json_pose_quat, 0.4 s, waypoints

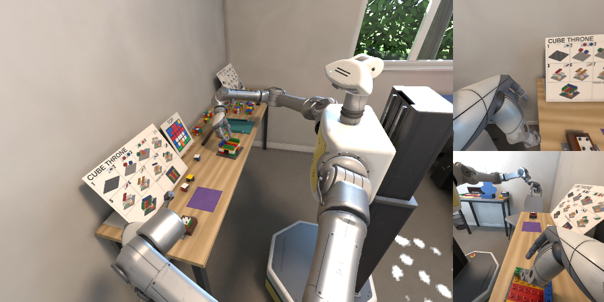R 564 -229 121, -51 15 -85, 22 97 3, 13, tips 15 30 134, 17 71 135, 7 48 71, -11 45 63. L 600 431 163, 16 -47 -87, -94 -34 1, 50, tips 11 -6 134, 16 -95 136, 7 -47 80, -11 -43 71. Base. Camera 225 706 711, 29 -77 -56, -95 -31 -7
{"right": {"position": [0.564, -0.229, 0.121], "rotation": [0.273, -0.103, -0.955, -0.046], "gripper": 0.013, "thumb": [0.015, 0.030, 0.134], "index": [0.017, 0.071, 0.135], "middle": [0.007, 0.048, 0.071], "ring": [-0.011, 0.045, 0.063]}, "left": {"position": [0.600, 0.431, 0.163], "rotation": [0.151, 0.792, -0.554, 0.207], "gripper": 0.050, "thumb": [0.011, -0.006, 0.134], "index": [0.016, -0.095, 0.136], "middle": [0.007, -0.047, 0.080], "ring": [-0.011, -0.043, 0.071]}, "base": [0.000, 0.000, 0.000]}

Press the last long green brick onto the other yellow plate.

{"right": {"position": [0.538, -0.296, 0.172], "rotation": [0.287, -0.230, -0.927, -0.079], "gripper": 0.037, "thumb": [0.012, 0.013, 0.134], "index": [0.016, 0.089, 0.135], "middle": [0.006, 0.047, 0.080], "ring": [-0.011, 0.044, 0.071]}, "left": {"position": [0.599, 0.431, 0.163], "gripper": 0.049, "thumb": [0.011, -0.007, 0.134], "middle": [0.007, -0.048, 0.079]}}
